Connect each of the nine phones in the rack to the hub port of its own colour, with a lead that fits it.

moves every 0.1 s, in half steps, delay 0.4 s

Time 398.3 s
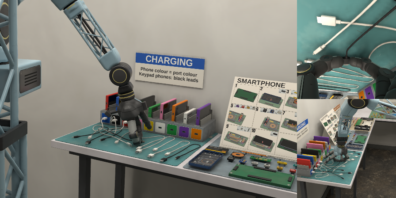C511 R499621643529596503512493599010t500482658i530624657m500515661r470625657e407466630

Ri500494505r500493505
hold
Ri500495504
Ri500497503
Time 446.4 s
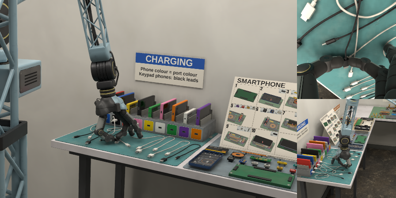C511 R476619639520598501580483558009t500482657i530597675m500514660r470597675e434443613

Rm500502500r500508493
hold
hold
hold
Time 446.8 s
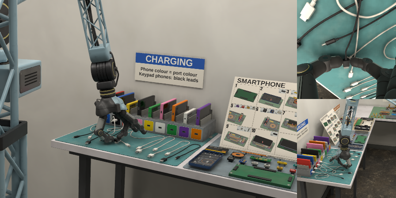C511 R477620639520598501580484558016t500479658i530619662m500519660r470619662e434443614

hold
hold
hold
hold
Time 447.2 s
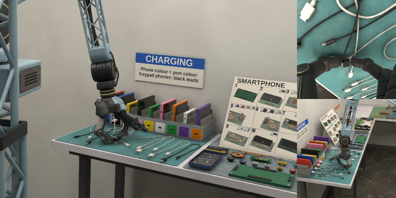C511 R477620639520598501580484558018t500478658i530624658m500520660r470624657e434443614

hold
hold
hold
hold
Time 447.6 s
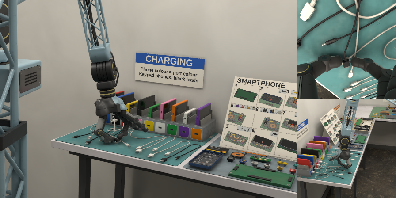C511 R477620639520598501580484558018t500478658i530624658m500520660r470624657e434443614

hold
Rt500498500m500502500
hold
hold
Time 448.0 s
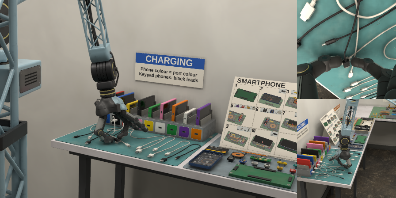C511 R477620639520598501580484558018t500478658i530624658m500520660r470624657e434443614

R500496500
R500494498
R502490498
R504490497496496503500
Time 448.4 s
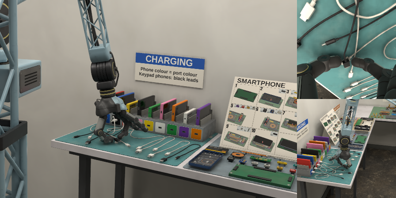C511 R477620639520598501580484558021t500477658i530624658m500521660r470624657e434443614

R505492497493492506500
R505496497491490508500
R504498499490488510500
R504498499490488510500e556500474
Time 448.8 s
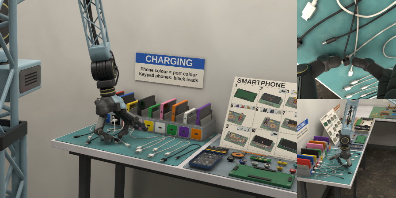C511 R477618639519598500579485559022t500476658i530624658m500522660r470624657e435442612

R505500497490488510500
R506500499492488510500
R504500499492490510500
R502500500493492508500
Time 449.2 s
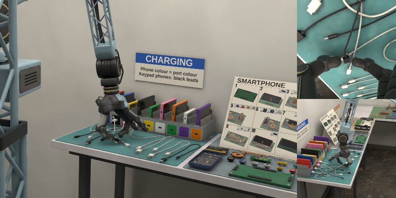C511 R477618638513599494574494567022t500476658i530624658m500522660r470624657e445442608

R502502500497494505500
R500502500498496502500
hold
hold
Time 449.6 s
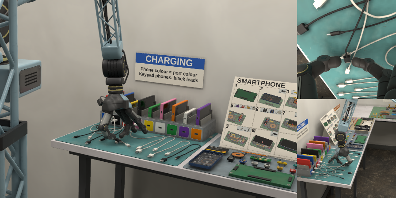C511 R478618638507599489569503572022t500476658i530624658m500522660r470624657e453443604

R500500500500494500500
R500502500500488502500
R500502498502482502500
R502502498502478502500
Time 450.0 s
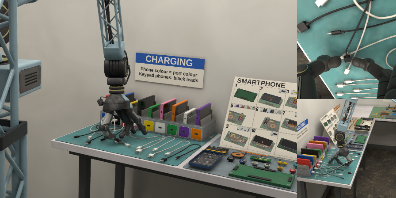C511 R478618638506599489568504574022t500476658i530624658m500522660r470624657e455444604

R500500500502480500500
R500500500500484500500
R500502500500488502500
R500504500
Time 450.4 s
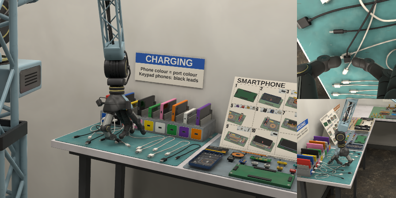C511 R479618637507599490558504582022t500476658i530624658m500522660r470624657e456444603

R500504498500498500500
R500504498
R500506498
R500506500i500502498
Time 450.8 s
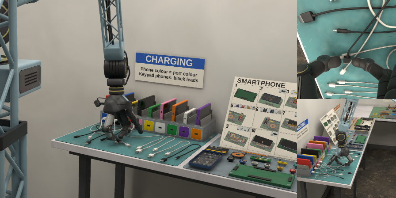C511 R479619638507599491550504586022t500476658i530624658m500522660r470624657e457444602

R500504500
R500502500i500502497
hold
R500502500i500504496
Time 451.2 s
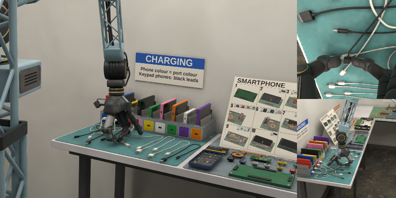C511 R479620637507599491550504587022t500476658i530624658m500522660r470624657e457445603

Ri500505494
hold
Ri500505494
Ri500505494
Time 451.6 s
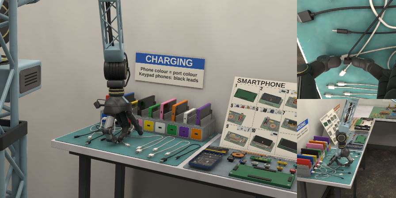C511 R479620638507599492550504587022t500476658i530623658m500522660r470624657e457445603

Ri500505493
Ri500506492
R502500502i500507491
R505500503i500508490
R504502501i500508489
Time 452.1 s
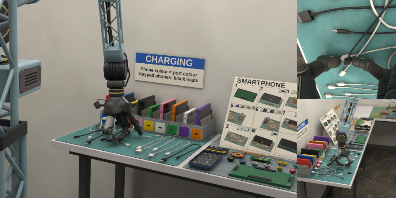C511 R479620637507599492550504587022t500476658i530624657m500522660r470624657e457445603

Ri500503497
R502500500i500500501
Ri500499501
Ri500497503
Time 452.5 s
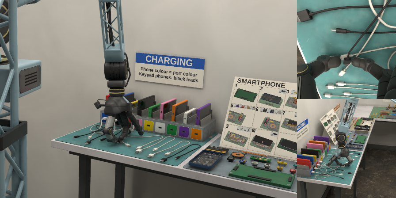C511 R479620638507599491550504587022t500476658i530627655m500522660r470624657e457445603

Ri500498502
hold
Rt500502500m500499500
R502500502t500505500m500495500
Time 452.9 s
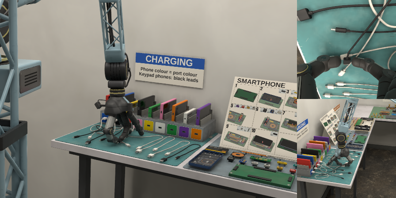C511 R479621638507599491550504587022t500476658i530627655m500522660r470624657e458445603

hold
Rt500504500m500495500
Rt500501499m500497499r500500501
Rt500507496i500498502m500489494r500496504
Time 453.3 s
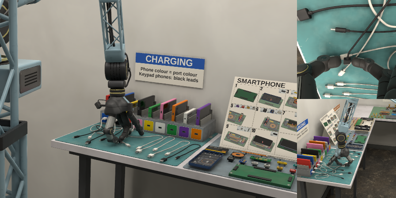C511 R480620638507599492550504587020t500477658i530624658m500520660r470624657e458445603

Rt500512493i500494505m500481489r500493506
Rt500514492i500491508m500478487r500493506
Rm500480488r500492506
Rt500513493i500491507m500482490r500492506
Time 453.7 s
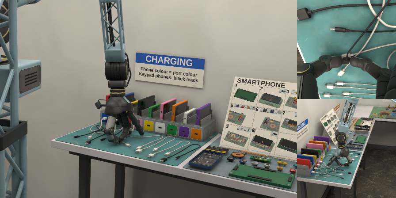C511 R480620638507599492550504587014t500480658i530624658m500517660r470624657e458445603

R500502498t500511494i500489509m500484492r500492506
Rt500510494i500489508m500486493r500492505
Rt500509495m500488494r500492505
Rt500508496m500490495r500492505
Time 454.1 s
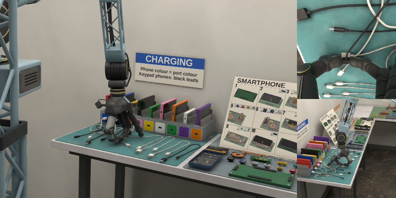C511 R480620638507599492550503587012t500480659i530619662m500516659r470616664e457445603

Rt500507497i500492506m500491496r500492505
Rt500506497m500492496r500492505
Rt500505497m500493496r500492505
Ri500491506m500493497r500492505
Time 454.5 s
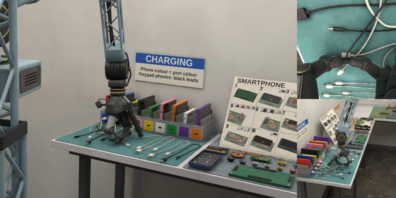C511 R480620639508599493550502587012t500481659i530617664m500516660r470611667e457445603

Rt500504498i500492505m500494498r500492505
R497502495494500499500i500494505r500492505
R497496495493500497500i500492505m500495497
R495492497492500493500i500492505m500495497r500495503
